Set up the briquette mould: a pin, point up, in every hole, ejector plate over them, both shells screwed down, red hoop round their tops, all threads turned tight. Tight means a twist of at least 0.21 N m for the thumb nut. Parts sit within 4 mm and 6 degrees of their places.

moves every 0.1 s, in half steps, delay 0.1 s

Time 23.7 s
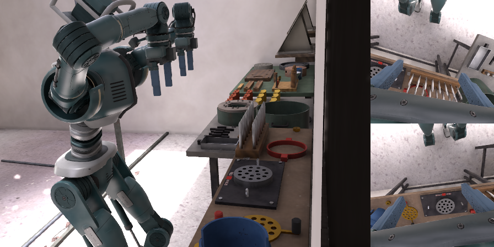C517 R479556517499600500523500597110e441513454 L497556592499600500523500597110e496519665

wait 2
L504500498498502498500
L510502494496506496500
L516504489494508494500
L521504487490512490500
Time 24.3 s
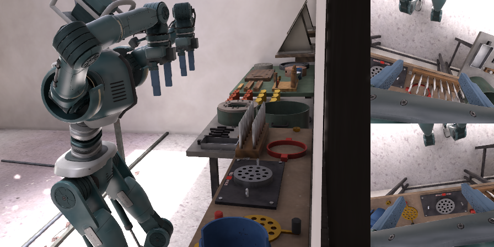C517 R479556517499600500523500597110e441513454 L498556591501600498526502597110e496520665

L527504485487516487500e496506510
L533504481487518483500e494502510
L541502476485522479500e496506510
L547500474485526475500e499512512
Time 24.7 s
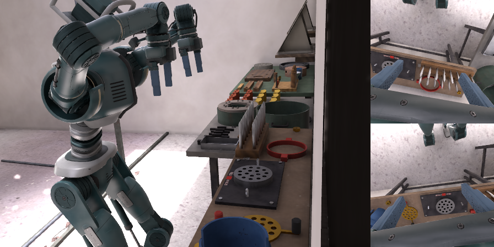C517 R479556517499600500523500597110e441513454 L505557587512598487538507592110e496521666

L553496474485530471500e499514512
L557492474485534465500e495514516
L561486473486536459500e495516518
L563480473490540452500e495516516
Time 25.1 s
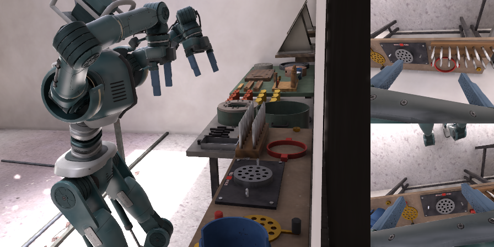C517 R479556517499600500523500597110e441513454 L517556581530591471561505579110e495524669

L565472473494542446500e493514518
L565466475495544440500
L561458479501546434500
L555450482507546428500
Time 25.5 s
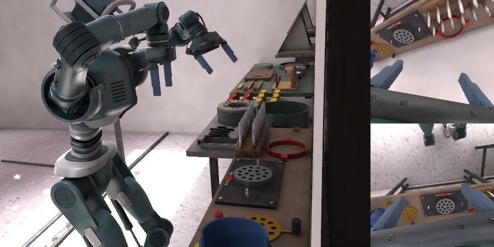C517 R479556517499600500523500597110e441513454 L533548575555568451581472552110e494529674

L549444482511546421500
L539440484516544415500
L530438489522542411500
L516438489528540405500
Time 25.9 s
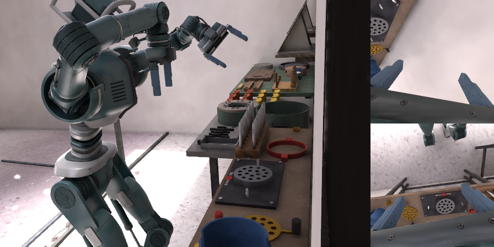C517 R479556517499600500523500597110e441513454 L543535571568534436558421519110e491534678

L502440492534536400500
L490442490538532396500
L471444483538532392500
L447444466533538391500
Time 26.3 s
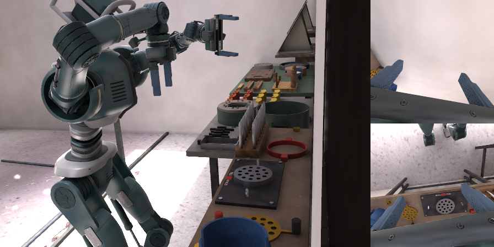C517 R479556517499600500523500597110e441513454 L541523569565504424494401490110e489537682

L426454449528544401500
L410474444524548411500
L402500448526550415500
L398526458531550417500e508490492
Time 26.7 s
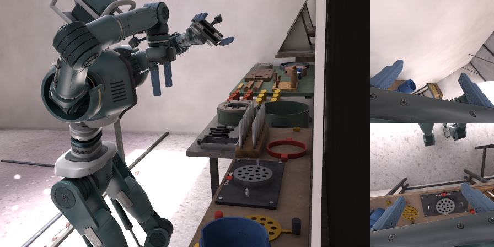C517 R479556517499600500523500597110e441513454 L524516559530485406425436487110e489538682

L403550470533550421500e510492490
L411576482537548422500e510494490
L424592497539548426500e510496490
L438604513541548430500
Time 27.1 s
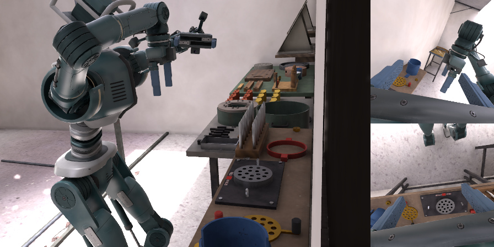C517 R479556517499600500523500597110e441513454 L504528553489505401401492511110e491536680

L457610526543546436500
L474614537545542438500
L492612548546540442500e508494490
L507604560546538448500e508498492
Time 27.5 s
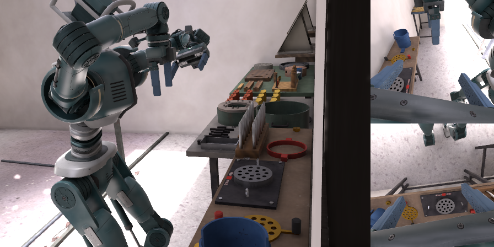C517 R479556517499600500523500597110e441513454 L495553560470547417417529547110e492535678

L519594565548534454500e508494492
L527582569546530458500e508494490
L533570571544526462500e506494490
L537558571543524466500e506494490
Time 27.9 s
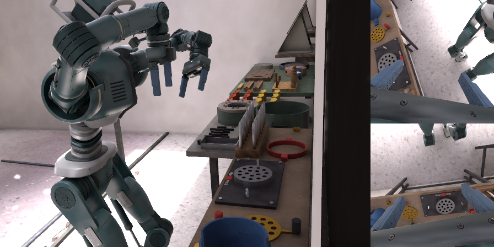C517 R479556517499600500523500597110e441513454 L500573574475581447444533576110e494534676

L539542568541520472500e506494492
L539532564539518476500e506494494
L536524559533514479500e506496490
L534518551529512481500e504496494
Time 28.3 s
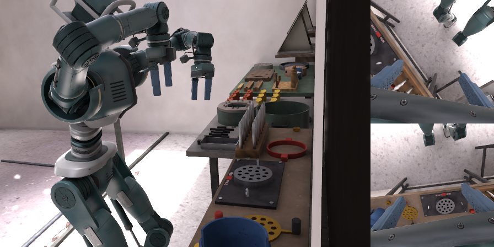C517 R479556517499600500523500597110e441513454 L509582589487596477463517591110e495533674

L528512545527510485500e504496494
L524506537521508487500e504496492
L519504527516506489500e502500498
L513502519512502494500
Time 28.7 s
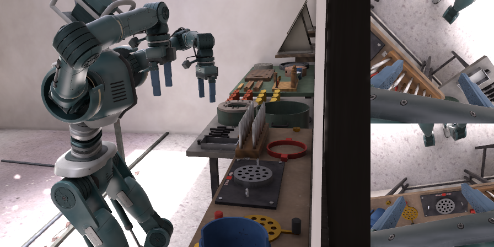C517 R479555517499600500523500597110e441513454 L515585599499600496471503596110e496532673

L506502512508502498500
L502500506
hold
hold
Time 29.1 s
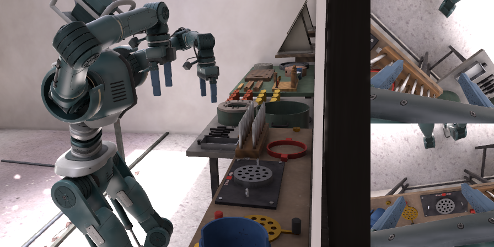C517 R479556517499600500523500597110e441513454 L516585601500600500472500596110e496532673

hold
B505497498
B516491495
B529484491
B540478488
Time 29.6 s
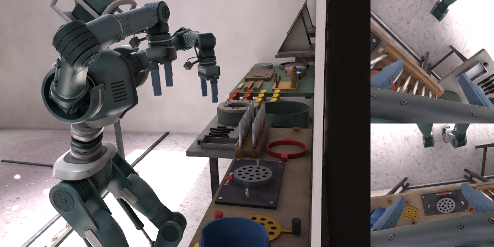C517 R482555513500600499524501597110e445513449 L519584597500600500473500596110e503532666

B547474485
B550472484
B550472484
B545475486
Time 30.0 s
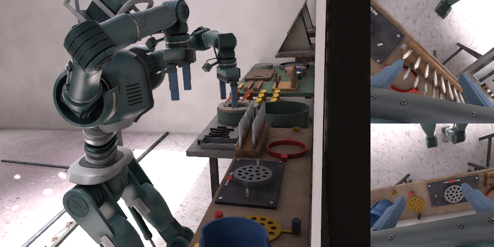C517 R495555496499600500528501596110e454513435 L536585578500600500477500597110e520532651

B537479488
B526485491
B514492495
hold
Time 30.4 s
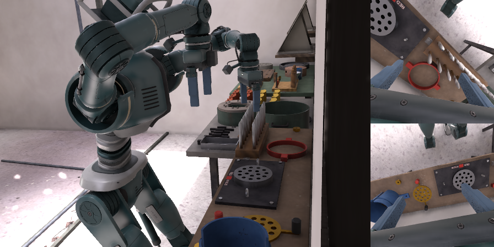C517 R507556478499600500532500595110e463513419 L551585558499600500480500598110e538532632

hold
hold
hold
hold
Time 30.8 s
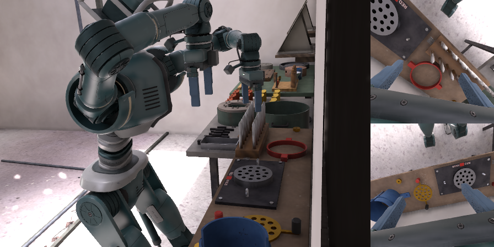C517 R507556479499600500532500595110e463513420 L551585559500600500480500598110e537532632

hold
hold
R504510492500504500460
R507524480500508500460
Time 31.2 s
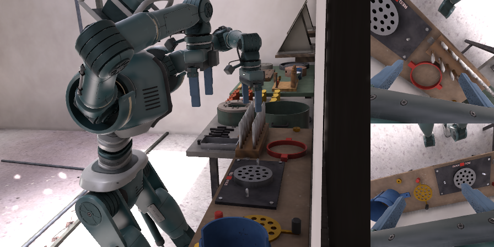C517 R507556478499600500533500594106e463513419 L551585559500600500481500598110e538532632

R511546466500512500460
R514562451500518500460
R518572443500522498460
R520576441500522498465e477540475
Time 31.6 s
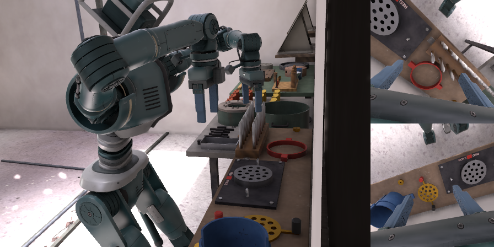C517 R510567470499600500543500590074e461519416 L551585559500600500481500598110e538532632

R520572443500520500500
R516568447500520500500
R512550461500516498500
R507530476498508498500
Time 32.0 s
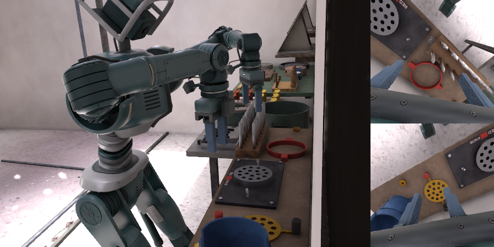C517 R514583457500600501557500582044e456529410 L551585559500600500481500598110e538532632

R503514488
R502504498500502500500
hold
hold
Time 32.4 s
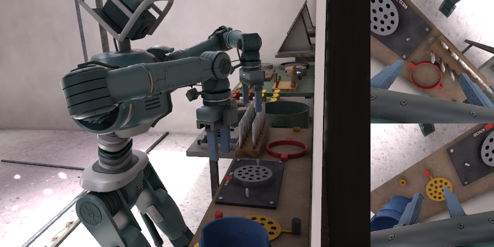C517 R514585456500600500559500581044e456530410 L551585559500600500480500598110e538532632

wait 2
L500504500500500500460
L500510502500500500460
L500512502500500500460
L500512502500500500460
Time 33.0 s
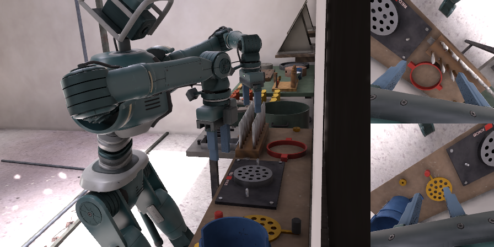C517 R514585456500600500558500581044e456530410 L551586559500600500481500598089e538533633

L500512502500500500460
L500512502500500500460
L500510500500500500460
L500510500500500500463
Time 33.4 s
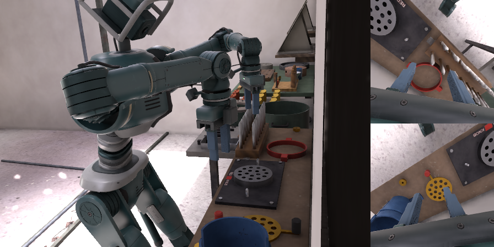C517 R514585456500600500558500581044e456530410 L551589559499600500480500598053e538534633

L500512500
L500514500
L500524502
L500536502
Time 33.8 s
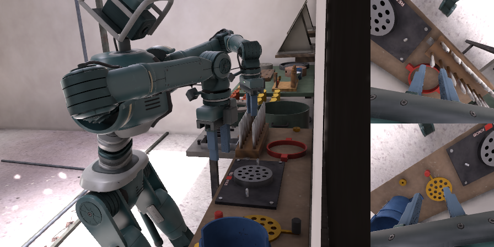C517 R514585456500600500558500581044e456530410 L551593559499600500480500598025e538536633

L498544500
L498548500
L500540500
L500528500
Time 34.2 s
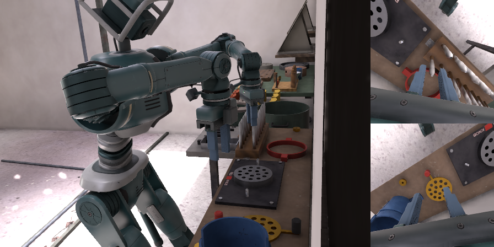C517 R514585456500600500558500581044e456530410 L551602559499600500480500598025e539540633

L500514500
hold
hold
L500500500500500498474
hold
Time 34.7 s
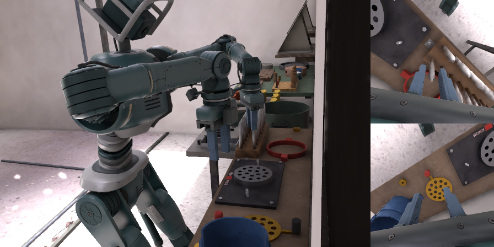C517 R514585456500600500558500581044e456530410 L551604559499600500480500598025e539541633

hold
hold
hold
hold
L500482500
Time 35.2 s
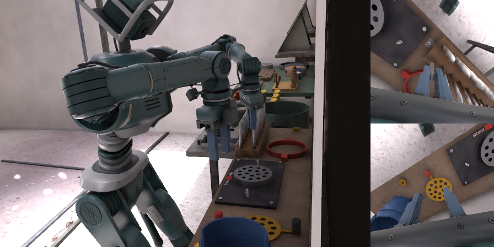C517 R514585456500600500558500581044e456530410 L551604559500600500480500598011e539541633

L500466500
L500450500e494474500
L502442494
L505452466
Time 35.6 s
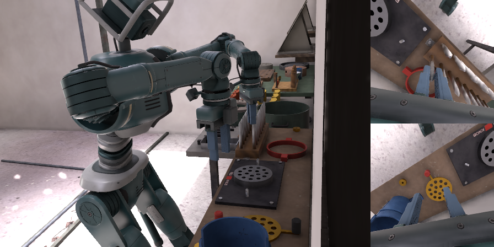C517 R514585456500600500558500581044e456530410 L551598560500600500480500598011e538538633

L505470436
L506488416
L508504408
L508510406e530492407
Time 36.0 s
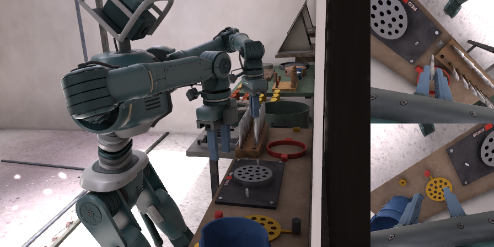C517 R514585456500600500559500581044e456530410 L552590545500600501481499598011e546533616

L508510406e522490409
L506510404
L504510406
L496512410
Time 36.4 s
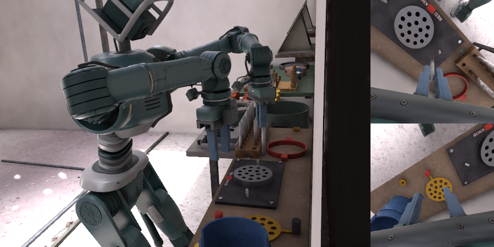C517 R514585456500600500558500581044e456530410 L554593523500600501480499598011e550532595

L487512420
L486510443
L488506464498500500500
R500500500 L495502484
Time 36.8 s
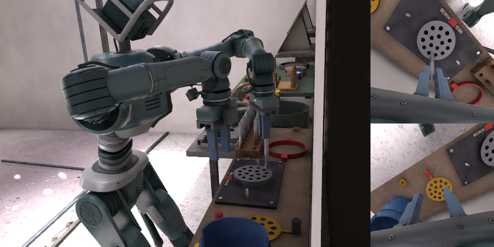C517 R514585456500600500558500581044e456530410 L552595509500600501480499598011e550533583

L500500496
hold
hold
L500500500
L500502500
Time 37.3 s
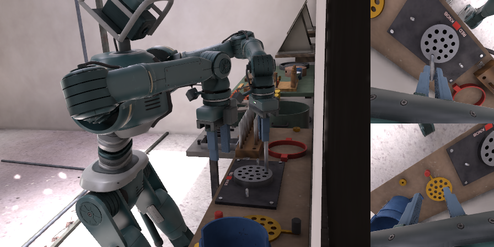C517 R514585456500600500558500581044e456530410 L551595507500600500480500598011e550534582

L502506500
L502510500
L500510500
L498510500
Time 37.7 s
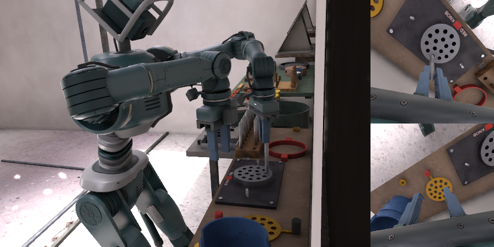C517 R514585456500600500559500581044e456530410 L552597507500600500480500598011e550535581

L498514500
L500500500500500500500
hold
hold
